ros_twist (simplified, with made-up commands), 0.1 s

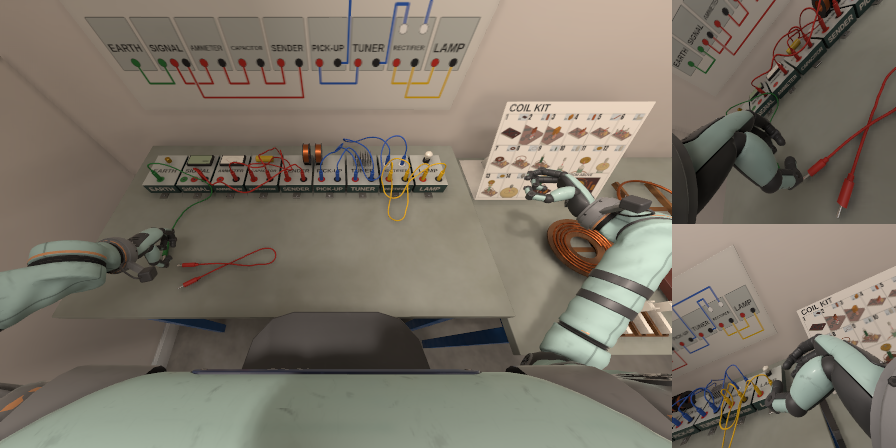R 429 -410 196, 40 85 -34, 91 -42 0, 11, tips 15 23 91, 14 56 91, 5 36 62. L 312 389 83, 0 0 -100, -100 -8 0, 11, tips 15 -23 91, 15 -56 92, 5 -37 63. Base. Head 0 55. Camera 104 0 577, 50 0 -86, 0 -100 0

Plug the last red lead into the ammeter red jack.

right_twist: {linear: {x: 0.000, y: 0.000, z: 0.000}, angular: {x: 0.00, y: 0.00, z: 0.00}}
right_gripper: {position: 0.011}
right_thumb: {thumb_x: 0.000, thumb_y: 0.000, thumb_z: 0.000}
right_index: {index_x: 0.000, index_y: 0.000, index_z: 0.000}
right_middle: {middle_x: 0.000, middle_y: 0.000, middle_z: 0.000}
left_twist: {linear: {x: 0.001, y: -0.004, z: -0.033}, angular: {x: 0.00, y: 0.00, z: 0.00}}
left_gripper: {position: 0.011}
left_thumb: {thumb_x: 0.000, thumb_y: 0.000, thumb_z: 0.000}
left_index: {index_x: 0.000, index_y: 0.000, index_z: 0.000}
left_middle: {middle_x: 0.000, middle_y: 0.000, middle_z: 0.000}
cmd_vel: {linear: {x: 0.000, y: 0.000}, angular: {z: 0.00}}
head: {pan: 0.00, tilt: 0.00}
